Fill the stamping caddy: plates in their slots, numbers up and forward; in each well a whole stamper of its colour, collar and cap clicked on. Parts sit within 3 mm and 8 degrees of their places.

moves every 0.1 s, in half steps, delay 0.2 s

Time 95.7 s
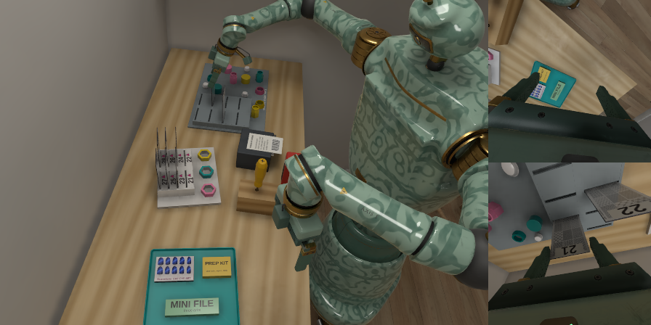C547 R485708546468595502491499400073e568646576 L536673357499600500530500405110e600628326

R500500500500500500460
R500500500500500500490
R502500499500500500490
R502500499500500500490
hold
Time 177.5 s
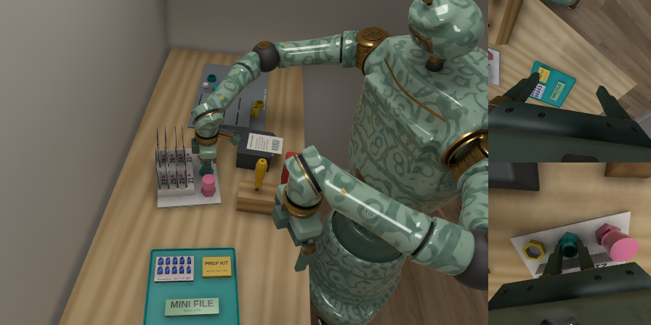C547 R487731456501600498514498401027e528662515 L536673357499600500530500405110e600628326

hold
R500502500
R500500500500500500512
hold
hold
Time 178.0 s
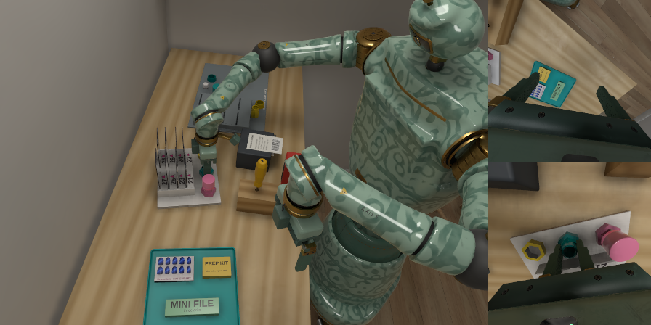C547 R487731456501600499514498401035e528662515 L536673357499600500530500405110e600628326

R503498500
hold
hold
hold
R500476500
R501454502e498482510
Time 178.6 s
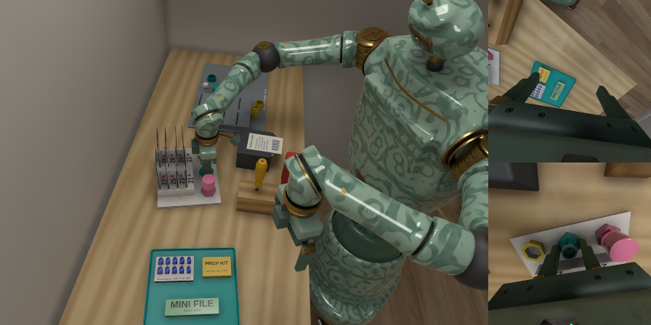C547 R487731456501600498514498401039e528662515 L536673357499600500530500405110e600628326

R502448509
R506454519
R509458538500504500500
R514466559500510500500
R518474582500514500500
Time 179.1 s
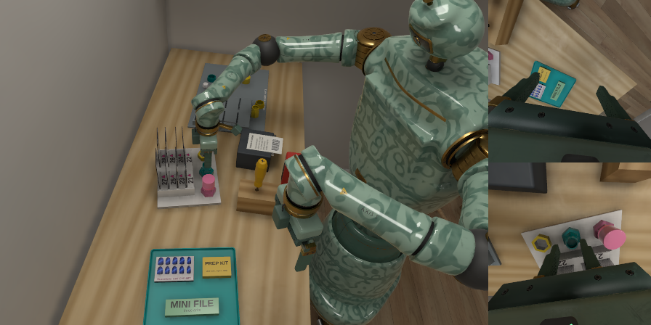C547 R488719460501600498513498401039e528656521 L536673357500600500530500405110e600628326

R522482597502514499500
R523490604500518497500
R525494605500520497500
R525498605500522497500
R525500605502524499500
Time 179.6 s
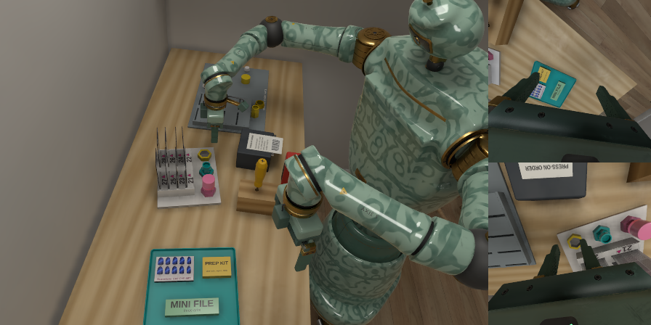C547 R493714486500600498498498400039e537653545 L536673357500600500530500405110e600628326

R525502605502524499500
R523502604500524500500
R523504604500524500500
R523506604500526497497
R523510604500528497500
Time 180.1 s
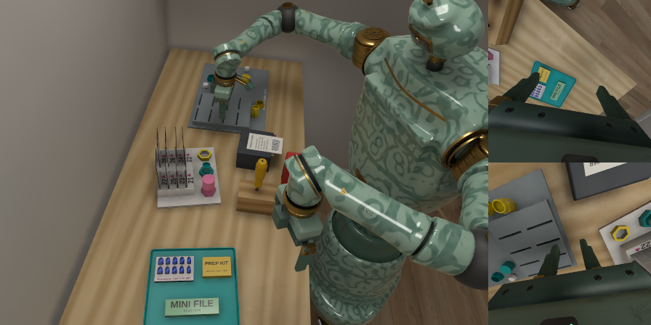C547 R499715512500600498477498403039e553651565 L536673357500600500530500405110e600628326

R523512604502526499500
R525512603502526499500
R525512603502526499500
R523512604500526500500
R523512604500526500497
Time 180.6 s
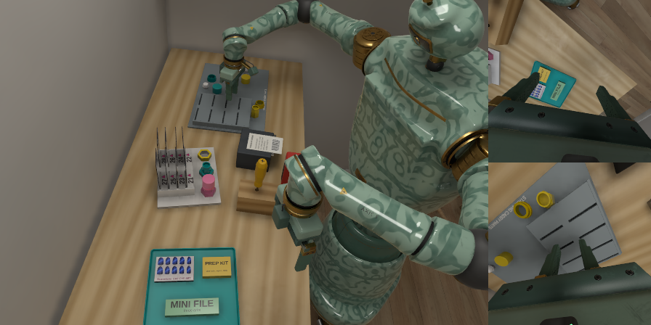C547 R506718544501600498451499413036e569648576 L536673357499600500530500405110e600628326

R523512604502524499500
R525512603502522499500
R525514603503522500500
R523514604503522500500
R523512604500520500500
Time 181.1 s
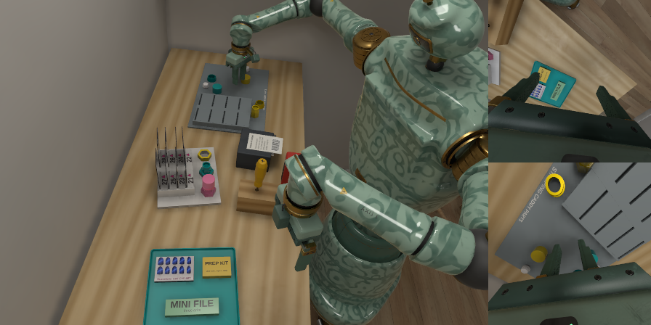C547 R512722572501600498433500426033e580644581 L536673357499600500530500405110e600628326

R524512601500516500500
R521510592502514499500
R517508578503510500500
R513506558503506500500
R510504542
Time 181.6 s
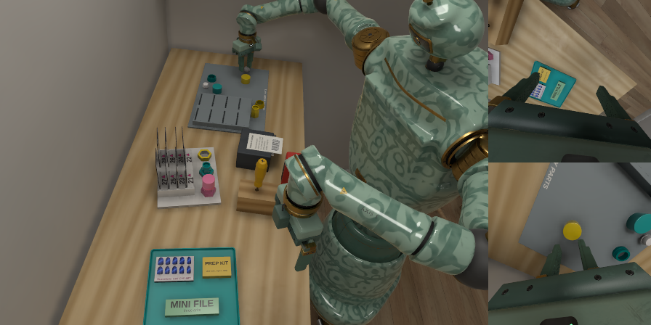C547 R517725597501600498423500437033e582644582 L536673357499600500530500405110e600628326

R508504528500502500500
R504502517
R502500509
hold
hold
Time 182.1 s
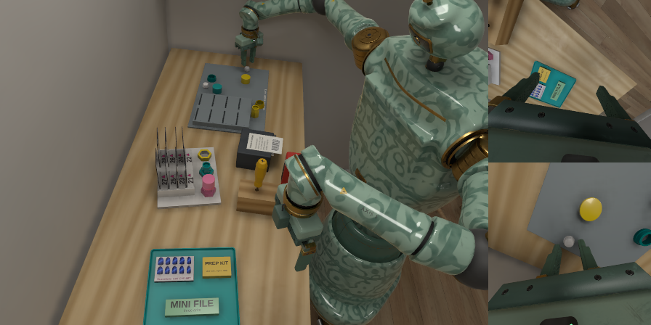C547 R519727606501600498421500439033e581644581 L536673357499600500530500405110e600628326

hold
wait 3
R498514501
R498528501
R500532500
R501526502
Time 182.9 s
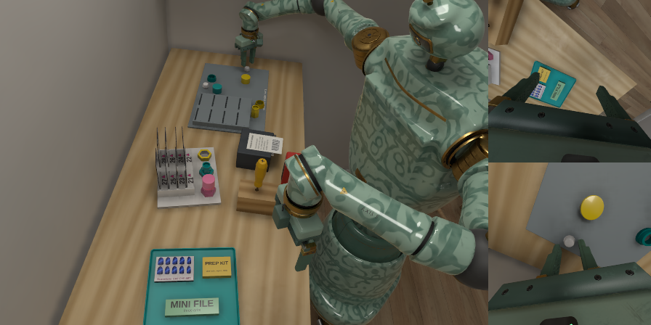C547 R519730606501600498421500438033e579646581 L536673357499600500530500405110e600628326

R501514502
R501504502
hold
R500498500500500500467
hold
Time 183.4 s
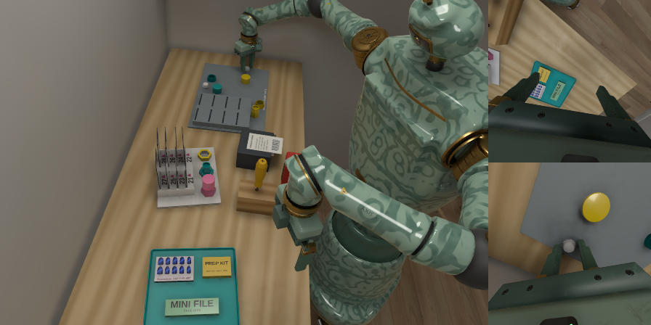C547 R519734606501600498421500439033e578647580 L536673357499600500530500405110e600628326

R502500499
hold
hold
hold
R500476500
R500452500
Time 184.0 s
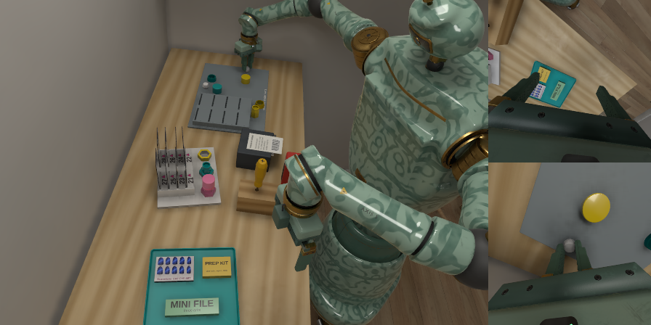C547 R519733606501600498421500439021e578647580 L536673357500600500530500405110e600628326

R502440499
R499440493
R494448481500498500500
R491456465500496500500
R488464439500492500500e512498505
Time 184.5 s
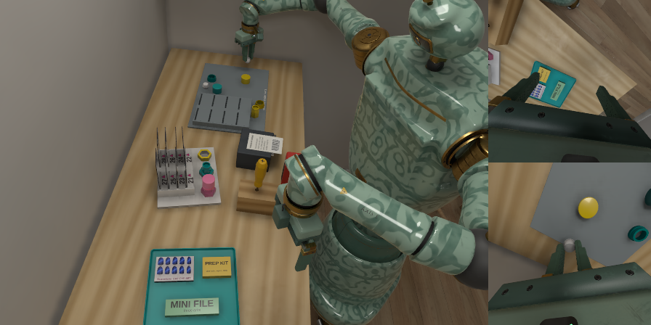C547 R518718603501600499422500438021e583642582 L536673357500600500530500405110e600628326

R484470417500488500500
R479480405498484501500
R478488398497482500500
R478492395497482500500
R477494396497480500500
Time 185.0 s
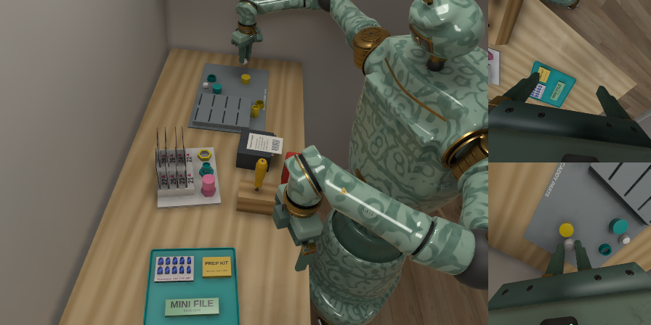C547 R513712582501600499430500429021e584642582 L536673357500600500530500405110e600628326

R478496398500478500500
R479496396500476500500
R479496396498476501500
R477496396498476501500
R477496396498474501500
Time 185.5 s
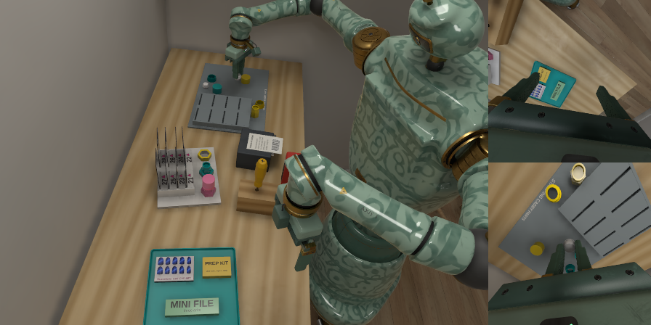C547 R507711550501600499448500414021e574645579 L536673357500600500530500405110e600628326

R479498396497474500500
R479498396497474500500e440512464
R478498398500474500500
R477496396501474502500
R478498398498476501500
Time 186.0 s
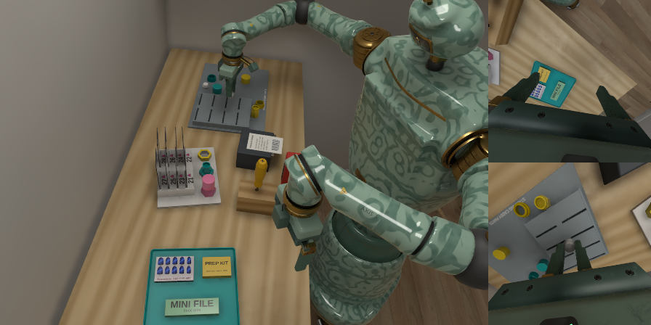C547 R501710524501600499469499405021e558650569 L536673357499600500530500405110e600628326

R478498398498476501500
R478498398498476501500
R479498396498476501500
R479498396498478501500
R478498398500480503500
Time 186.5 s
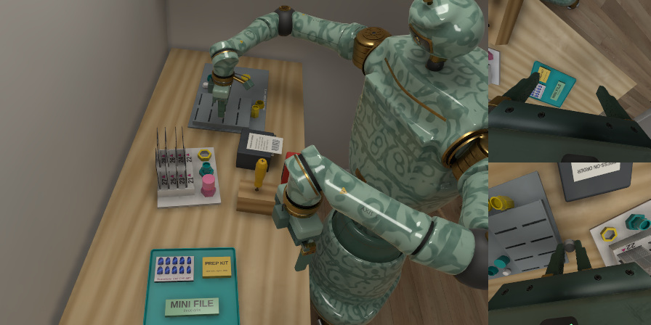C547 R495710495501600498492499400021e541653552 L536673357499600500530500405110e600628326

R478502398500480503500
R478508398498482501500
R478512400498484501500
R481520416498488501500
R486528435498490501500
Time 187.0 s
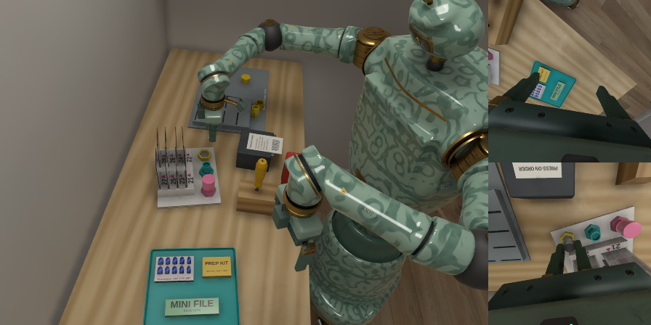C547 R489712467501600498510498400021e529654528 L536673357499600500530500405110e600628326

R492532460
R496530480
R498524491
R500518497
hold
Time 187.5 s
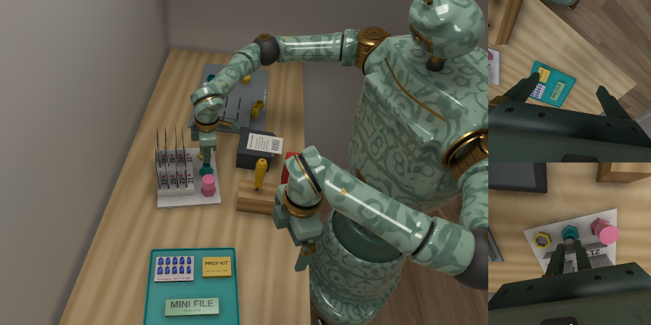C547 R487720456501600498514498401021e528658517 L536673357499600500530500405110e600628326

R501502502
hold
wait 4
R501502502
R500506500
R500508500503500500500
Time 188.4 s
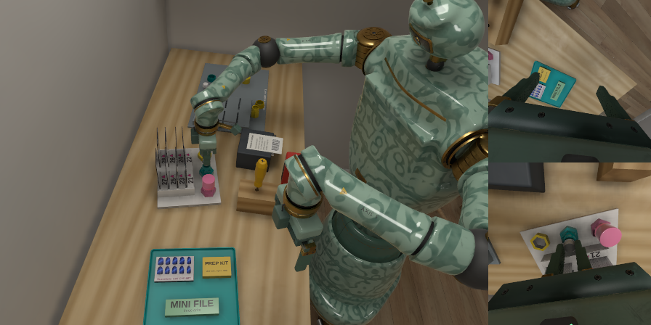C547 R487721456501600498514498401021e528659517 L536673357499600500530500405110e600628326

R502510499
R502512499
R503512500
R501506502
hold
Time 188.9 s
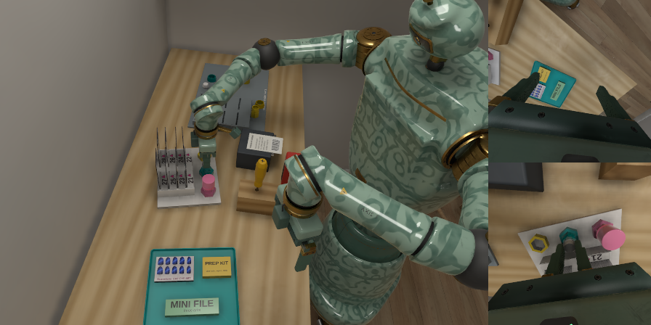C547 R487724456501600499514499401021e528660515 L536673357499600500530500405110e600628326

hold
hold
R500500500498500501512
hold
hold
hold
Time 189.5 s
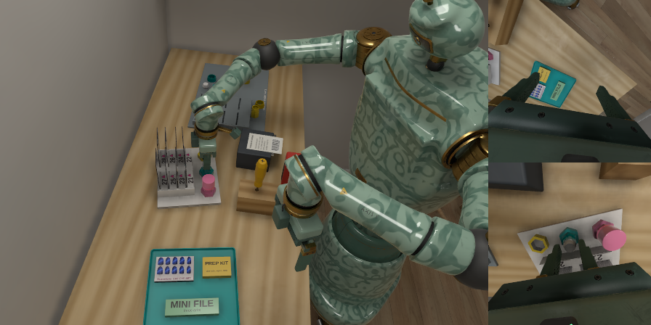C547 R487724456501600499514499401033e528661516 L536673357500600500530500405110e600628326

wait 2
R503478503
R502460509e498488510
R500456524500502500500e500484524
R498462544500504500500
R499472572500508500500
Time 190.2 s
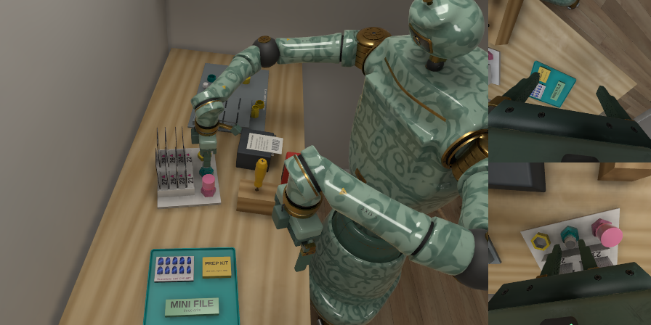C547 R487719457500600498514498401033e528658519 L536673357499600500530500405110e600628326

R499482593501512502500
R499490606501516502500
R499496609501518502500
R499500609503520503500
R497502610501520504503
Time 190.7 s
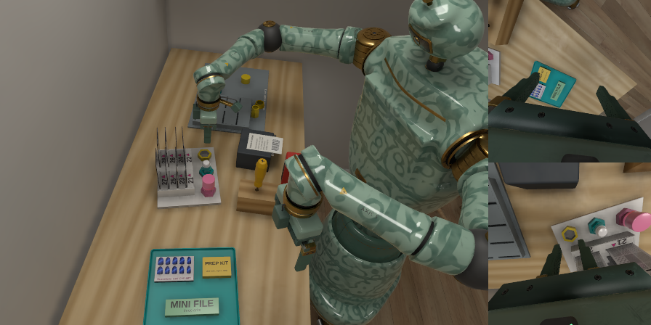C547 R486713481499600499503499400033e534654540 L536673357499600500530500405110e600628326

R497504610501522504500
R497506610503524503505
R497506610504524505500
R497506610502524506503
R497510610502524506500
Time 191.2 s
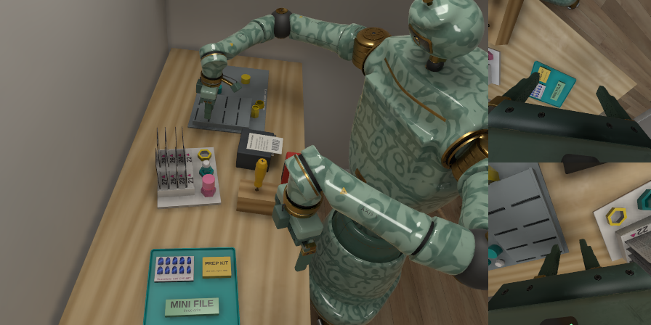C547 R485714511495600501482500402038e545653558 L536673357499600500530500405110e600628326

R497514610502524506503
R496516609503524503500
R496516609503524503500
R496518609502522506500
R497516610502520506500
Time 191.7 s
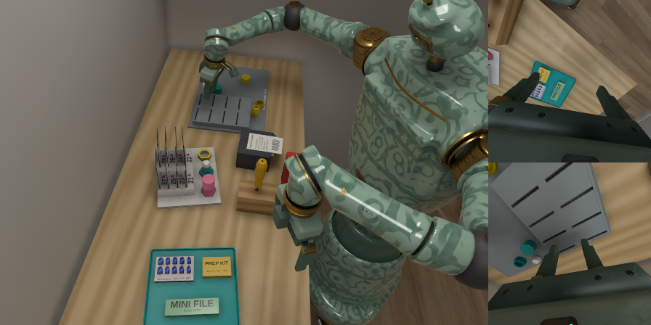C547 R483719545491599505457501410044e556652567 L536673357499600500530500405110e600628326

R497516610501518504500
R495518607503516503500
R495516599503514503500
R496512585503510503500
R499508564503506503500
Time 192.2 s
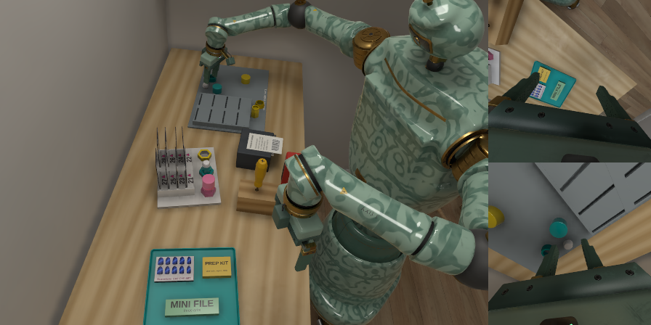C547 R482723572489599508444500417044e559653570 L536673357499600500530500405110e600628326

R499506545501504502500
R499504530
R499502517
R499500508
hold
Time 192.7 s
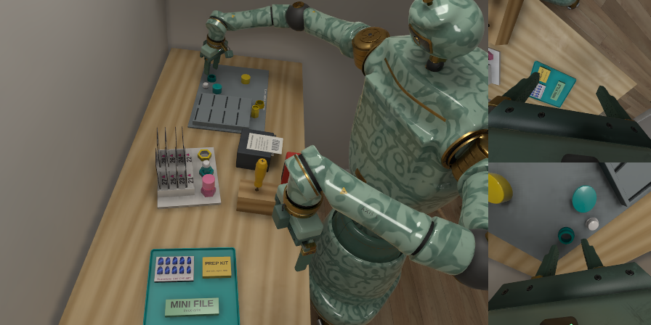C547 R482726586488599509440500420044e558654569 L536673357499600500530500405110e600628326

hold
hold
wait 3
R503518500
R504536499
R504540499
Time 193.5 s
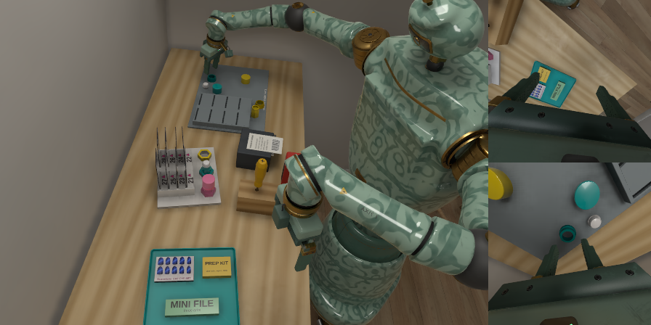C547 R482729586488599509440500420044e558655569 L536673357499600500530500405110e600628326

R504534499
R502518499
R500504500
hold
R503498500498500501460
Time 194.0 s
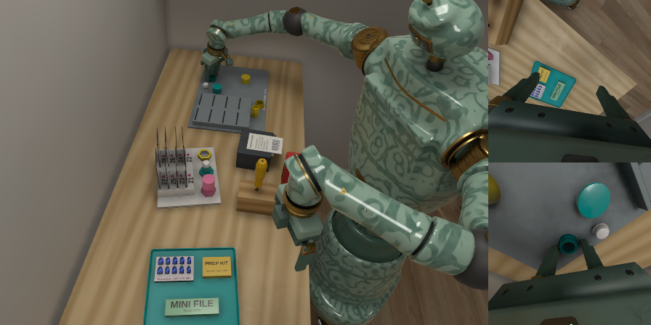C547 R482735586488599509440500420044e557658567 L536673357499600500530500405110e600628326

R503498500498500501460
R501500502500500500464
hold
hold
hold
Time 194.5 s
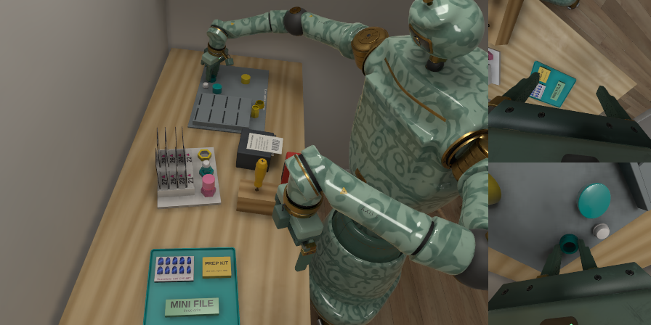C547 R482735586487599509440499420032e557658567 L536673357499600500530500405110e600628326

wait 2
R500480497
R500462494
R501454480
R503454461501496502500
R505458435500492503500
R504464415500488503500
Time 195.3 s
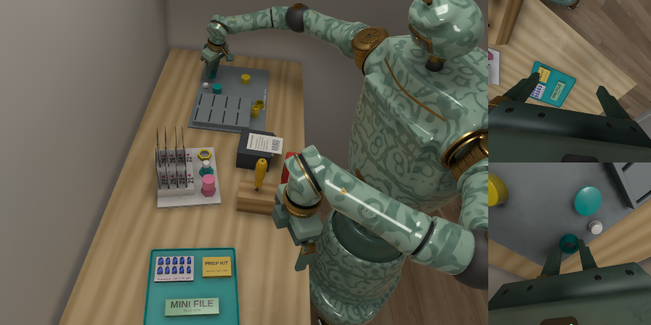C547 R482727583487599509440499420032e560654571 L536673357500600500530500405110e600628326

R503470402500486503500
R505476395498484504500
R504480394500482506500
R504482394500480506500
R504484394500480506500
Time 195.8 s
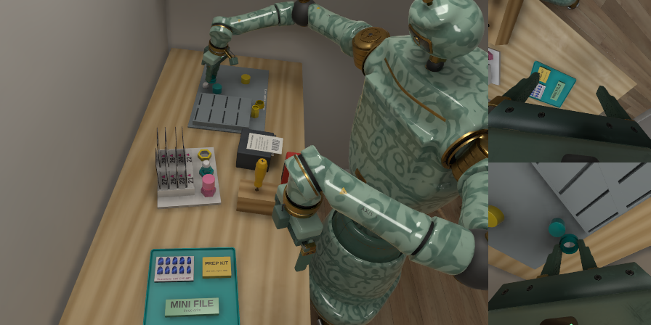C547 R483718555481598508453498412032e562651572 L536673357500600500530500405110e600628326

R504484394500478506500
R504484394501478507500
R504486394501478507500
R504486394501476507500
R504486394500476506500
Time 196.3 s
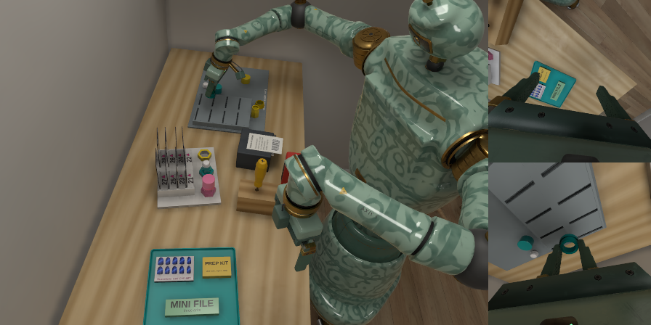C547 R484713526474596505472497404032e556653568 L536673357500600500530500405110e600628326

R504488394501478507500
R504488394501478507500
R505488393501478507500
R505490393500480506500
R505492393500480506500
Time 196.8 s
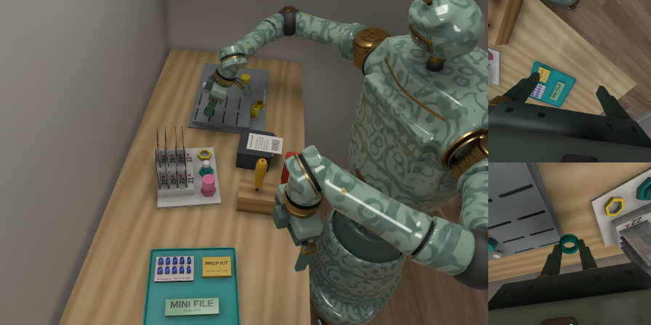C547 R485711500468595500491497400032e545656557 L536673357500600500530500405110e600628326

R505494395500482506500
R504498394500484506500
R505504398500486506500
R505514414501488504500e471496435
R505522432500492503500e478496447
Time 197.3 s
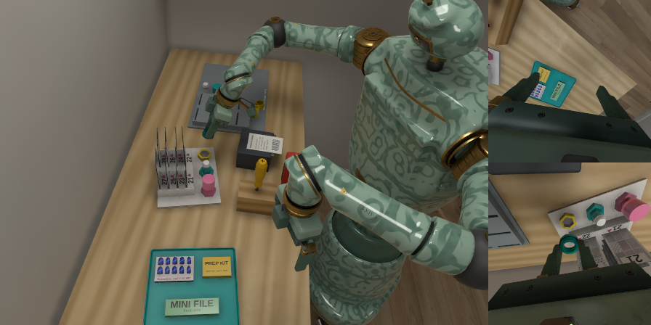C547 R487710470464593495508498400032e534658538 L536673357500600500530500405110e600628326

R502526456498494501500
R502528477
R501522492
R503516497
R503508500
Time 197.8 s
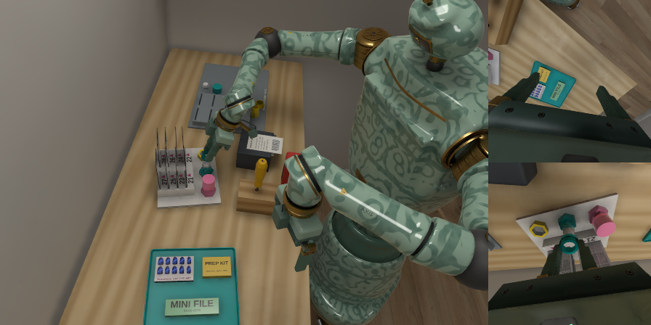C547 R487716456463593493514498401032e531660529 L536673357500600500530500405110e600628326

hold
hold
hold
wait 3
R498510501501500502500
R497518503
